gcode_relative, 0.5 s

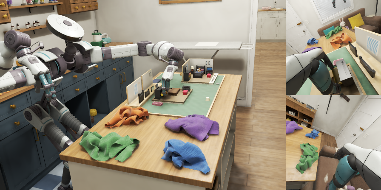R 524 -605 299, 1 1 -100, 93 -36 1, 119, tips 21 -14 152, 30 130 154, 6 130 155. L 783 133 73, -13 -3 -99, -18 98 -1, 39, tips 22 -14 153, 22 -90 155, 9 -56 79. Base. Camera 1431 -1428 670, -43 83 -34, 90 44 -7

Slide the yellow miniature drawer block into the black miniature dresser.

T2 G91 G1 X-4.8 Y-2.8 Z-1.3 A-0.2 B1.8 C-5.2 S23.5
